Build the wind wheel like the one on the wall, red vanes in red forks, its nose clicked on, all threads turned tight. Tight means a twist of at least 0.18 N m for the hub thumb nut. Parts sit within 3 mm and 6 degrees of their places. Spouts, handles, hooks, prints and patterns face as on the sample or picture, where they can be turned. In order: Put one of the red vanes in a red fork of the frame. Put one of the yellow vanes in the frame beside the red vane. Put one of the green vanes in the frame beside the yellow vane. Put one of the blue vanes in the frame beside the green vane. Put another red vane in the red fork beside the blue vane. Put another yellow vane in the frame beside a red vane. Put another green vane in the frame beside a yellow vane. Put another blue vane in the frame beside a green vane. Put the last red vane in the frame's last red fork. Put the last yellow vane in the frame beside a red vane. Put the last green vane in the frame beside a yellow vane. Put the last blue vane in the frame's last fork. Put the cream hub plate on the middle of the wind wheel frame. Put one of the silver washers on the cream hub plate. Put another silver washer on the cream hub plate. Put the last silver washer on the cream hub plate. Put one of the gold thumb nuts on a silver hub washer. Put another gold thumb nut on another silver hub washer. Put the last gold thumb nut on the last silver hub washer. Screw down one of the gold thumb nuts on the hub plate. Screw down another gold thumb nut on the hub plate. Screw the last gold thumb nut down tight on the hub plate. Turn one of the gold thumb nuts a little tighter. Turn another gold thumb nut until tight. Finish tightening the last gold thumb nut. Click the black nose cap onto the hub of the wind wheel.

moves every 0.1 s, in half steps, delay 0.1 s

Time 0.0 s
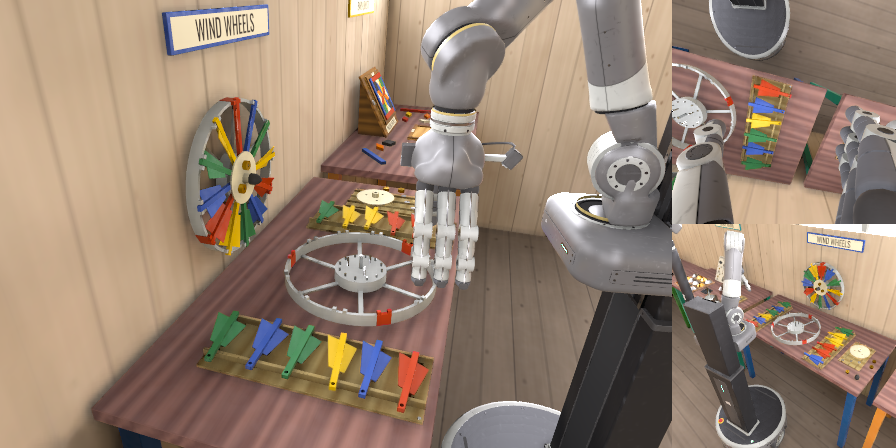C527 R541590409500600500489500401152t500408676i530590678m500590678r470590678e609488472

hold
Ri500503499r500503499
Ri500513494r500513494
Ri500520490r500520490
Ri500528483r500528483
Ri500521485r500521485
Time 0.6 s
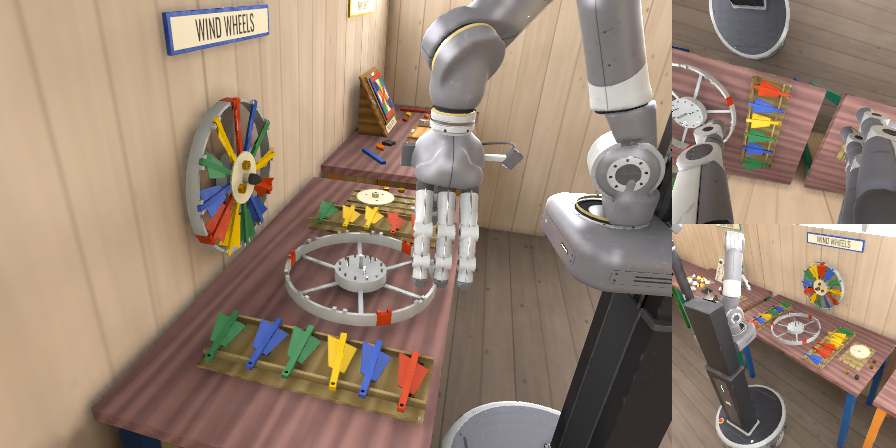C527 R541590409500600500489500401152t500408676i530606671m500590678r470606671e609488472

Ri500511491r500511491
Ri500505496r500505496
hold
Rt500501500i500507494m500499500r500507494
Rt500509500m500491500
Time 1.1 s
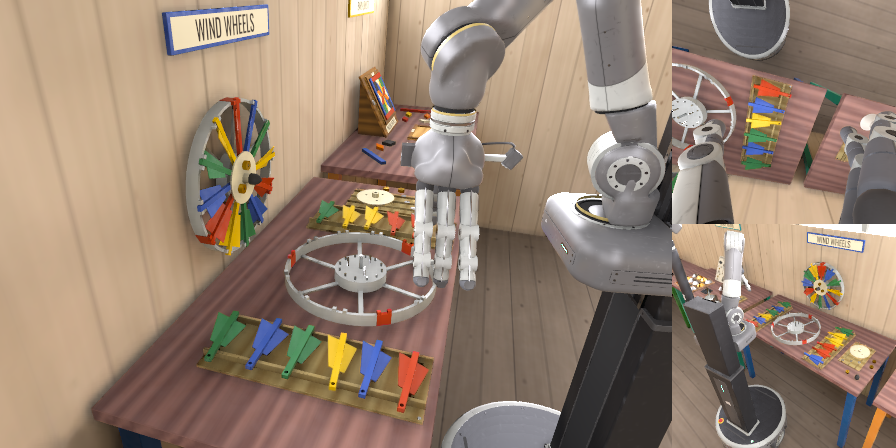C527 R541590409500600500489500401152t500407676i530620661m500590678r470620661e609488472

R500498500t500512500m500488500
Rt500511499m500489499
R500498500t500509499m500490499
Rt500507500m500489500
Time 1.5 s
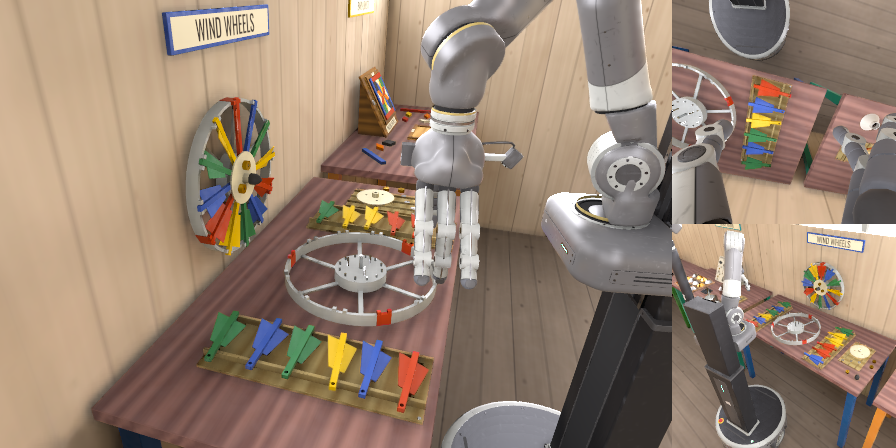C527 R541590409500600500489500401136t500419676i530625657m500578678r470625657e609488472

Rt500507500m500488500
Rt500507500m500488500
Rt500507500m500488500
Rt500508500m500488500
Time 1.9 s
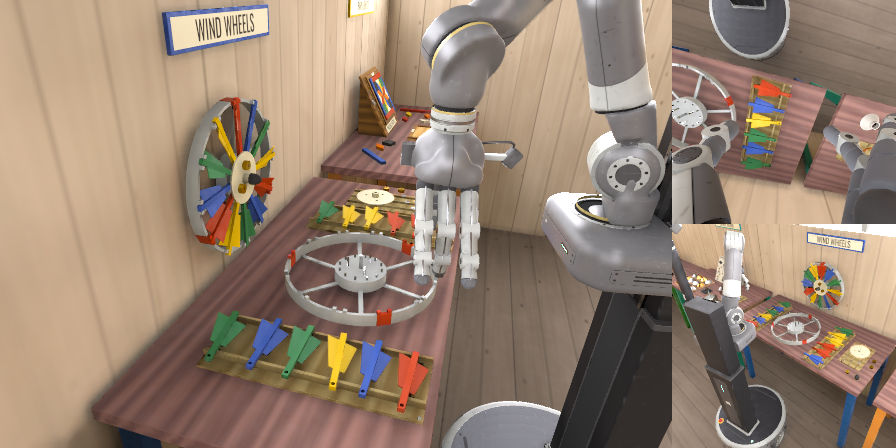C527 R541590409500600500489500401114t500427676i530625657m500564678r470625657e609488472

Rt500508499m500488500 B500500499
Rt500509500m500488500 B500500492
Rt500509500m500488500 B500500480
Rt500510500m500488500 B500500467
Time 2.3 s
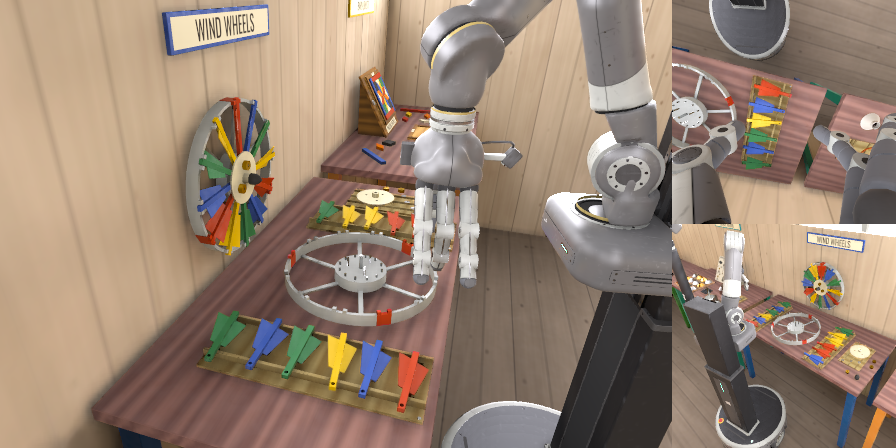C527 R540590410500600500489500401091t500436676i530625657m500550678r470625657e609488472

R498500503t500510500m500488500 B500500456
Rt500510500m500488500 B500500446
R501500503t500510500m500488500 B500500438
R501500503t500511500m500488500 B500500432
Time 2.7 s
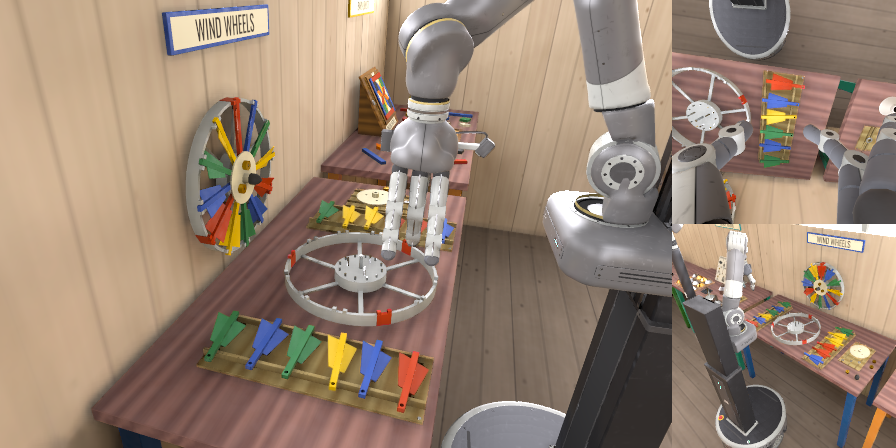C527 R534590426500600500476500403066t500446676i530625657m500535678r470625657e610488479

Rt500512500m500489500 B500500428
Rt500512500m500495500 B500500426
Rt500512500m500496500 B500500425
Rt500513500 B500500427
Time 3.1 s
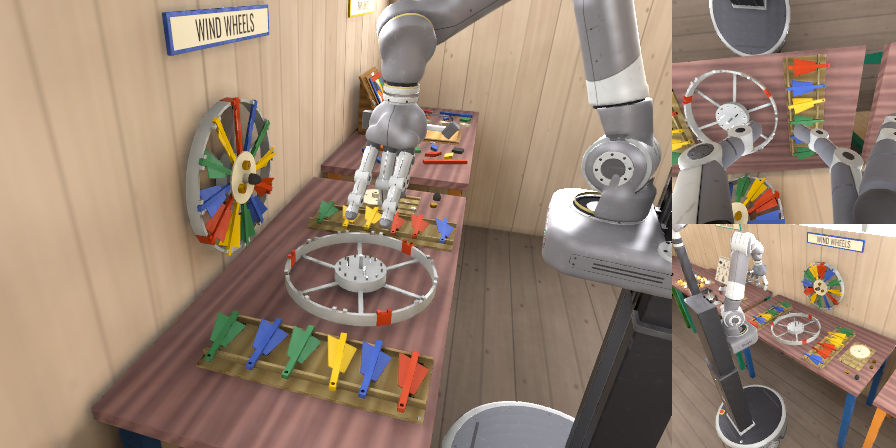C527 R528590454500600500455500411041t500459676i530625657m500523678r470625657e614487489

Rt500513500 B500500432
Rt500503499m500497499 B500500438
Rt500509497i500498502m500485495r500498502 B500500446
Rt500506500i500500499m500499500r500500499 B500500455
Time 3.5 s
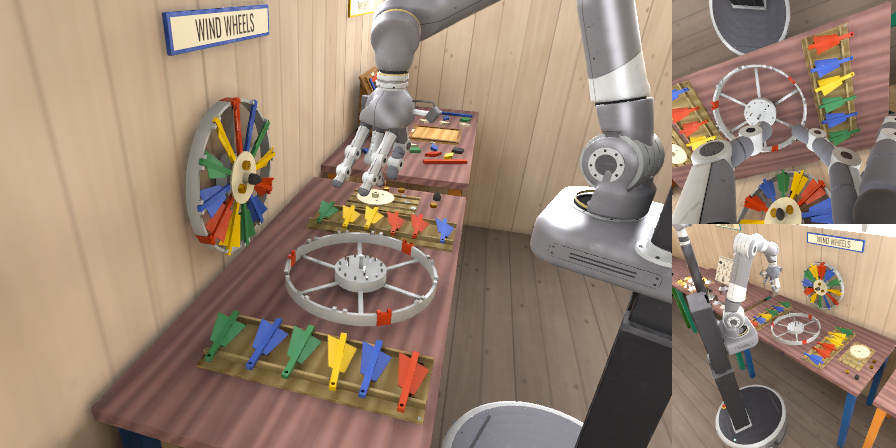C527 R528590482500600500437500422026t500472676i530625657m500521678r470625657e620487498

Rt500509497i500498501m500490496r500498501 B500500466
R499498497t500498501i500501499m500508502r500501499 B500500478
Rt500500501 B500500490
R499500497i500503497m500508503r500503497 B507500498
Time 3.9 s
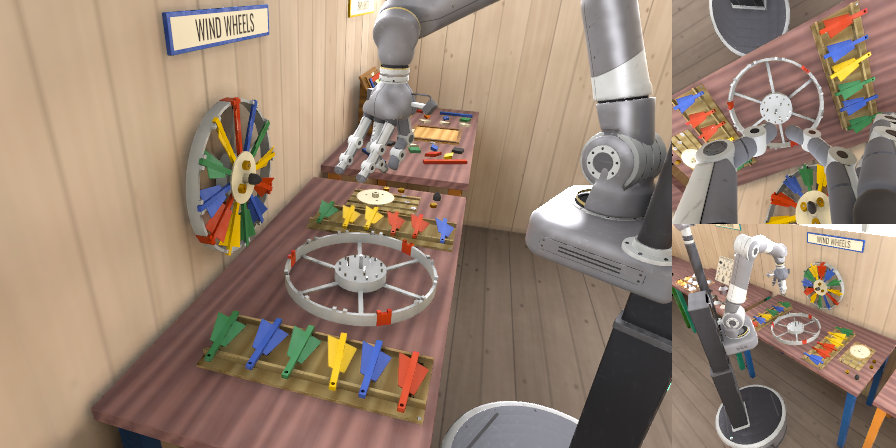C527 R531590496500600500429500430011t500478674i530619662m500512675r470619662e624487502

Ri500505496r500505496 B521500501
B536500500
B546500500
B550500500
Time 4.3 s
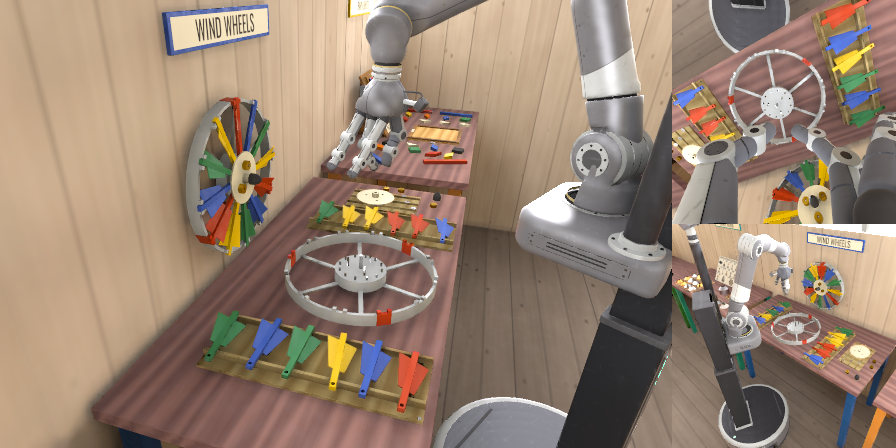C527 R525590502500600500429500430020t500477676i530622660m500520678r470622660e618487508

B545500500
B534500500
B518500500
hold
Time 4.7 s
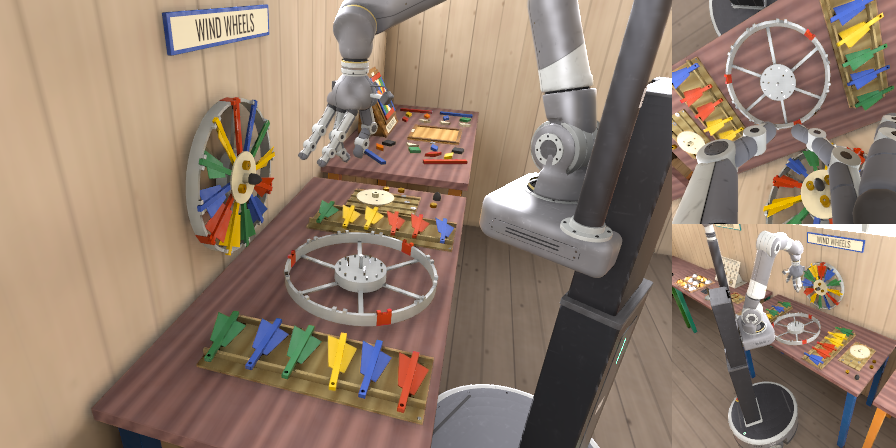C527 R511590517500600500429500430020t500477676i530624658m500520678r470624658e604488522

hold
hold
hold
hold
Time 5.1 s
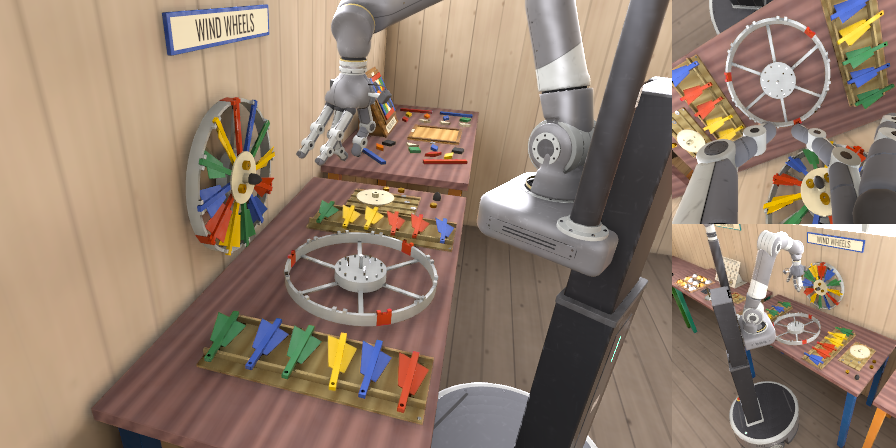C527 R511590517500600500429500430020t500477676i530624658m500520678r470624658e603487523

hold
hold
R500500500
hold
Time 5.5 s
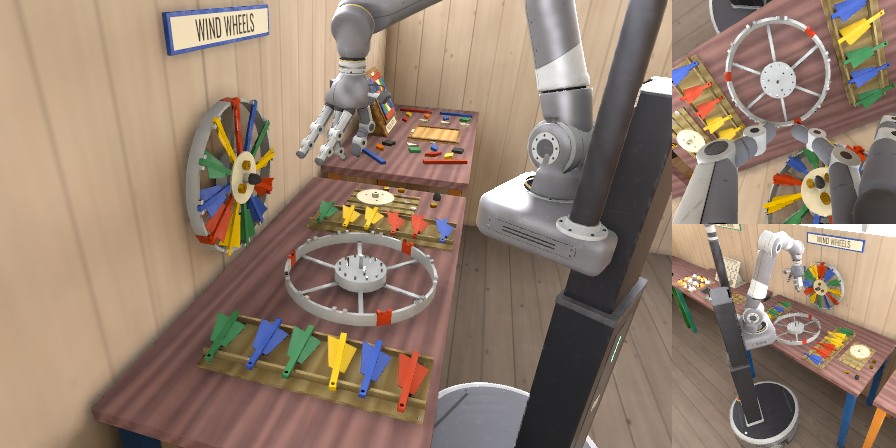C527 R511590517500600500429500430020t500477676i530624658m500520678r470624658e603488523

hold
R500506500
R500520500e500518500
R500536500e500536500
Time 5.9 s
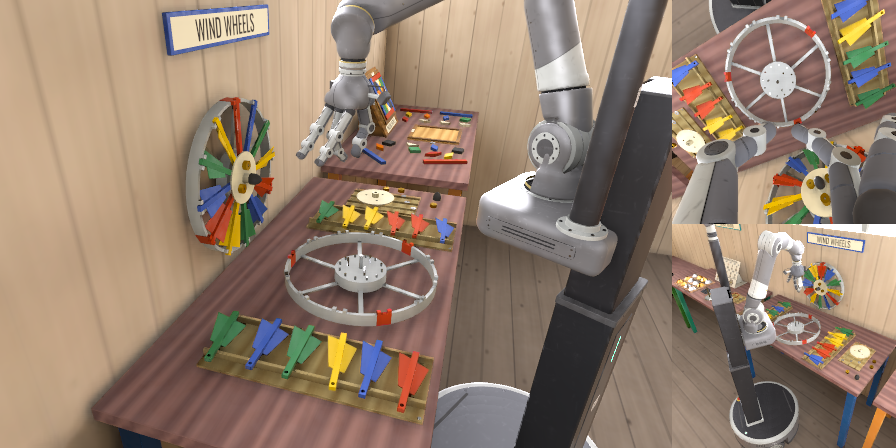C527 R511591517500600500429500430020t500477676i530624658m500520678r470624658e603488523

R500544500e500544500
R500548500e499542502
R502544501e499540502
R502534501e503538499
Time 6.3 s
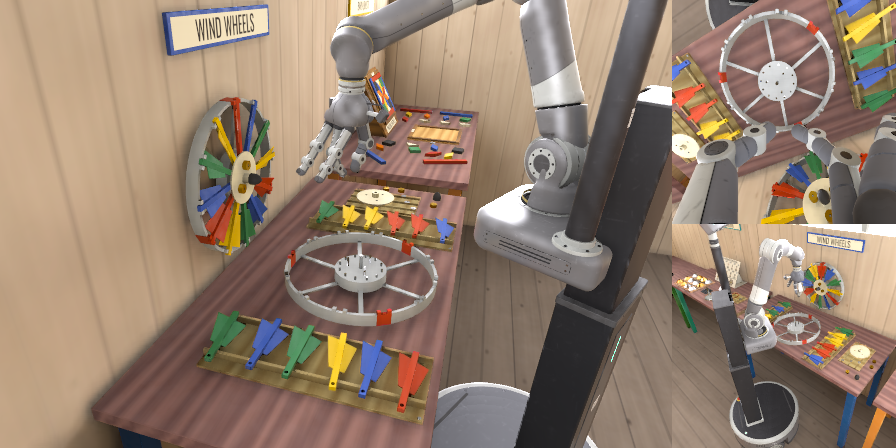C527 R511603517500600500429500430020t500477676i530624658m500520678r470624658e603499523

R500520500e506532494
hold
hold
hold
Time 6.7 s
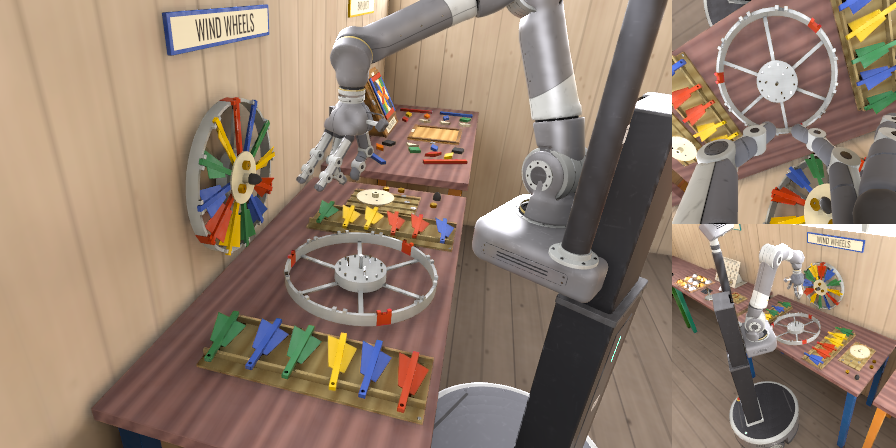C527 R510605517500600500429500430020t500477676i530624658m500520678r470624658e604503522

hold
hold
R506510478500506500500
R512522454500514500500
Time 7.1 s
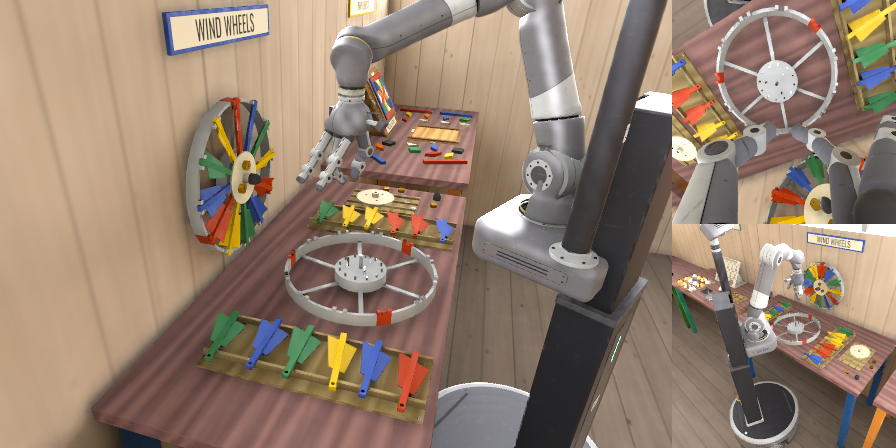C527 R511605517500600500428500431020t500477676i530624658m500520678r470624658e603503523

R518530432500520500500
R522536418502524501500
R523540412501526503500
R522542409499526502500
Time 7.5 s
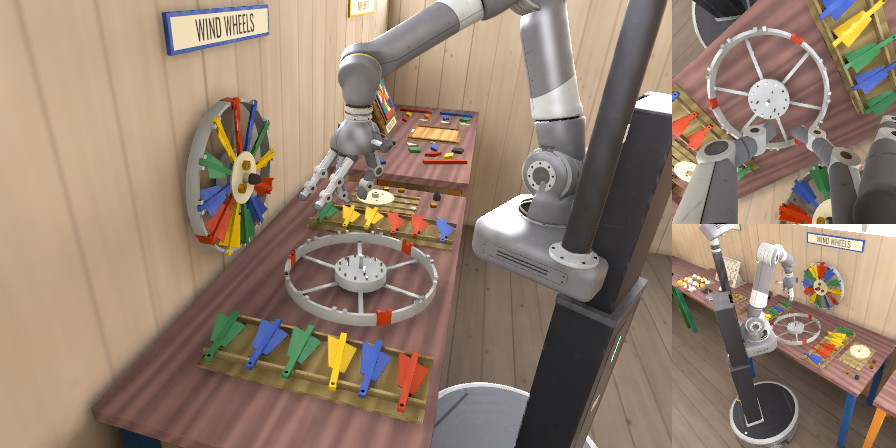C527 R515613501500600501418500443020t500477676i530624658m500520678r470624658e603502518

R524542410499528502500
R523540412499528502500
R523540412497526501500
R524542410497526501500
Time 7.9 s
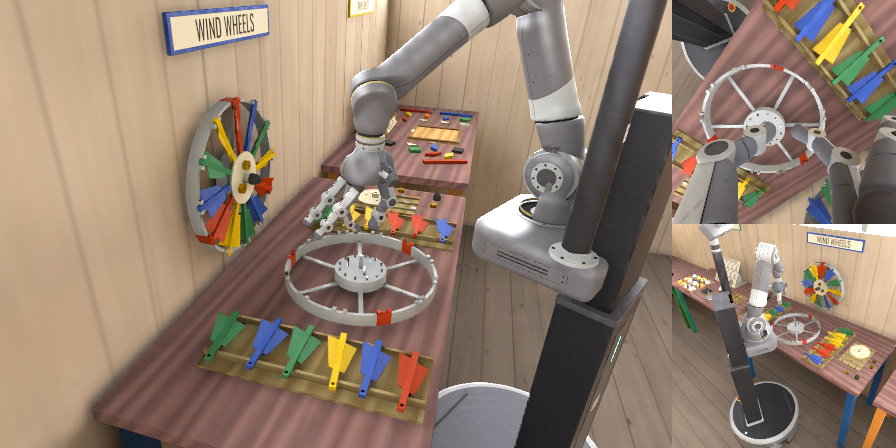C527 R520622481499600501407499462020t500477676i530624658m500520678r470624658e599502513

R521542411499526502500
R521540411499526502500
R524540410499528502500
R523540412499528502500
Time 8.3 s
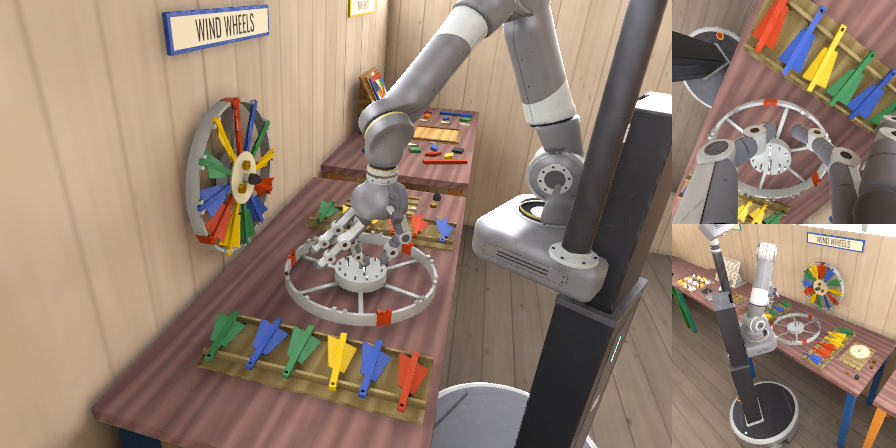C527 R524631460499600501402499482020t500477676i530624658m500520678r470624658e591504508

R523540412499526502500
R523540412499526502500
R523540412498526503500e455524458
R523540412496528502500
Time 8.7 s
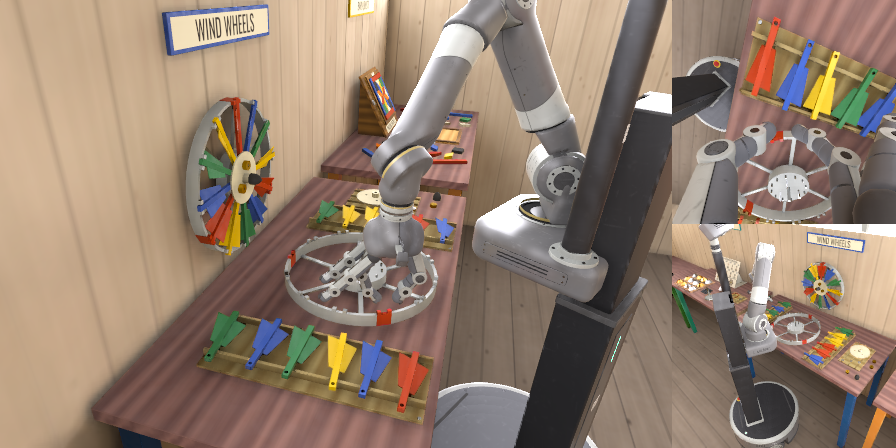C527 R529641440498600502400498503020t500477676i530624658m500520678r470624658e580508500

R523542412497528501500
R522546413499526502500
R520552421499522502500
R517556434499520502500
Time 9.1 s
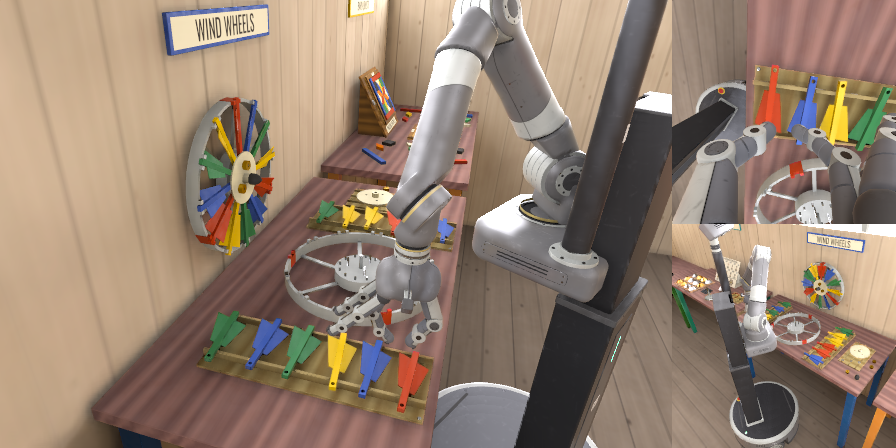C527 R534651421498600502403497523020t500477676i530624658m500520678r470624658e571515487

R512554454498514503500
R509546473496508502500
R504534489497504501500
R501524498
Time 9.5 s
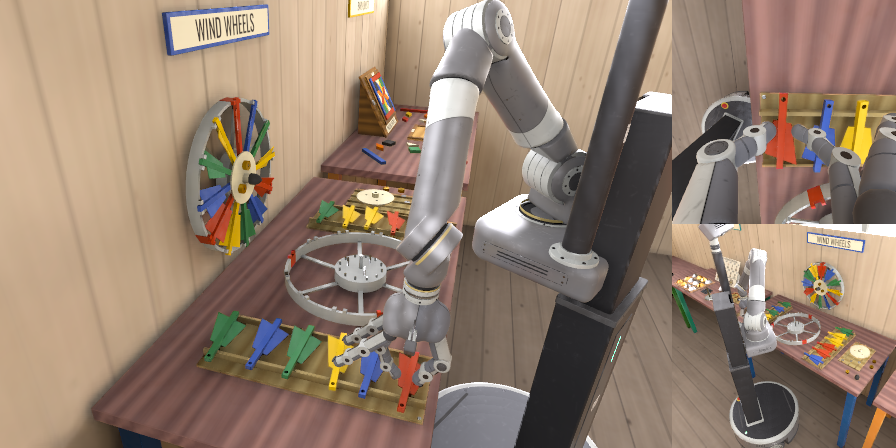C527 R537663411497600501406497533020t500477676i530624658m500520678r470624658e564523475

R500512500
hold
hold
hold
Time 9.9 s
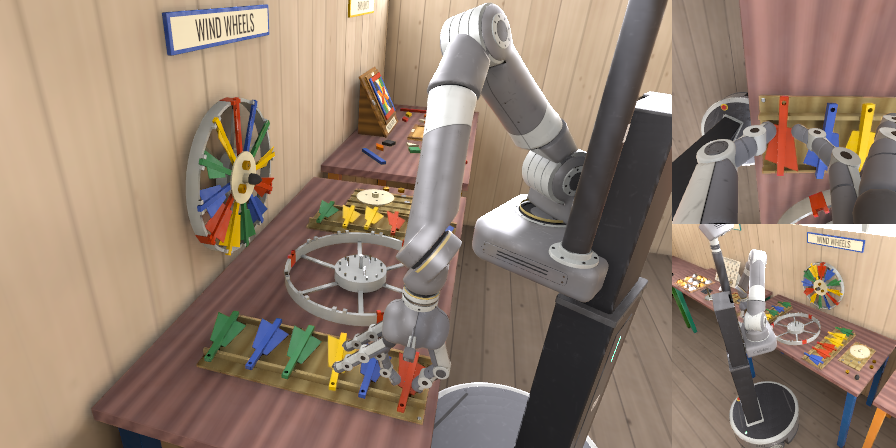C527 R537665411497600501406497533020t500477676i530624658m500520678r470624658e563524474

hold
R500504500
R499510497
R499516497
R501520498
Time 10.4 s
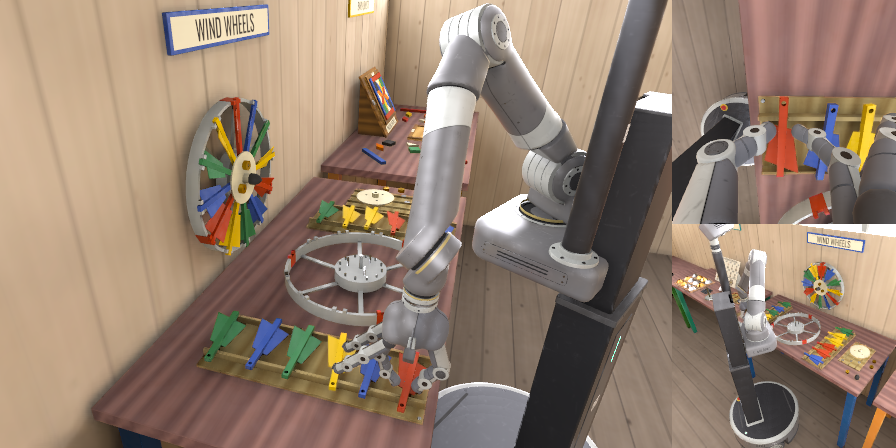C527 R536666411497600501406497533020t500477676i530624658m500520678r470624658e563524474

R500518500
R499512502
R504506514
R509502524
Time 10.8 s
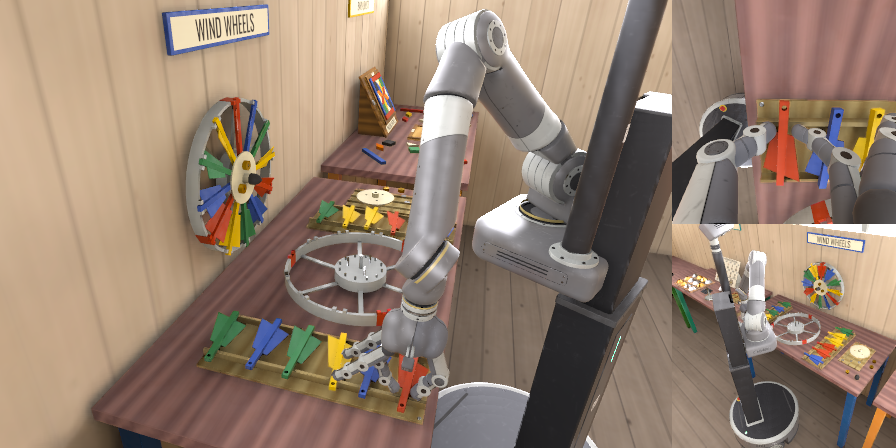C527 R536669411497600501405497533020t500477676i530624658m500520678r470624658e561527472

R510498527
R508498523
R503500511
R497502498502500501500
